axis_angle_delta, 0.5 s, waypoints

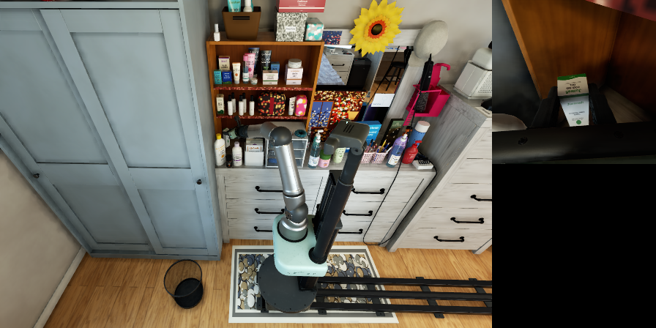R 432 -563 1090, 66 -62 -42, -66 -75 6, 35. Base. Camera 264 768 1961, 3 -76 -65, -100 -3 0

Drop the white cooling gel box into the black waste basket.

position: -6.7 10.0 14.7; rotation: -0.03 0.46 0.89 17.5; gripper: 2.3
base: 0.0 0.0 0.0
